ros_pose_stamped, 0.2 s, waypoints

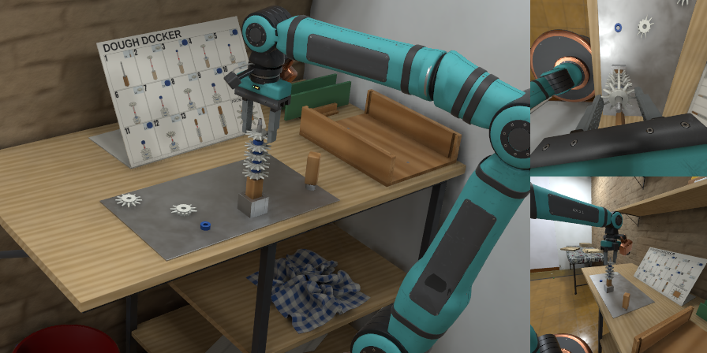R 416 117 1019, 0 0 -100, 96 26 0, 55. Camera -871 1191 1820, 67 -57 -48, -61 -79 8
pose: {position: {x: 0.4164, y: 0.1174, z: 1.0191}, orientation: {x: -0.607, y: -0.795, z: -0.001, w: 0.001}}
gripper: {position: 0.0552}

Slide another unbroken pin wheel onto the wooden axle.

pose: {position: {x: 0.4162, y: 0.1169, z: 1.0147}, orientation: {x: -0.607, y: -0.795, z: -0.001, w: 0.002}}
gripper: {position: 0.0695}
